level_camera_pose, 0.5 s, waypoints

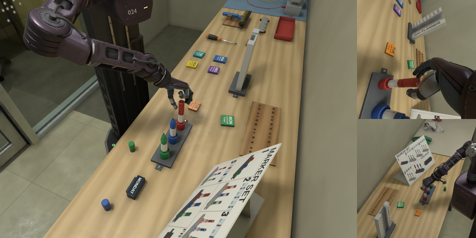R 21 551 597, 23 92 -31, 85 -4 52, 36, tips 13 15 105, 20 63 105, 6 64 106, -8 35 50, -18 34 45. Base. Camera 695, 1 73 69, 100 -2 0
R505638399523592469585496552036t500500500i500500500m500500500r500500500l500500500 B500500500

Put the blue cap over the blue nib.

R504633400523592469586496550037t500499500i500501500m500501500r500499505l500499505
